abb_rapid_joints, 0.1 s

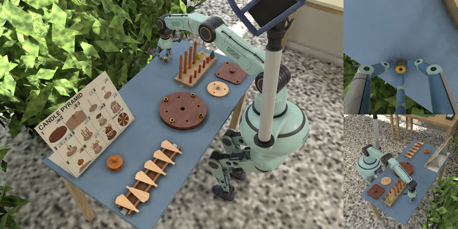R joints 12 60 43 2 67 -118, 642 -148 35, -1 0 -100, -25 97 0, 36, tips 0 -26 147, 23 13 147, -22 13 147. Torso joints 195. Base. Camera -169 1067 1186, 34 -55 -76, -84 -54 1
MoveAbsJ [12.4,59.9,43.5,2.3,66.7,-117.8], vmax, fine, tool0;
g_MoveTo 35.9;
Set_thumb [0.0,-25.9,146.8];
Set_index [22.6,13.1,146.7];
Set_middle [-22.4,12.9,146.9];
Set_torso [194.6];
Set_base [0.0,0.0,0.0];

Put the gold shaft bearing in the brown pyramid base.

MoveAbsJ [12.4,60.1,43.5,2.2,66.4,-117.8], vmax, fine, tool0;
g_MoveTo 36.2;
Set_thumb [0.0,-26.0,146.8];
Set_index [22.0,12.7,147.2];
Set_middle [-23.0,12.7,147.2];
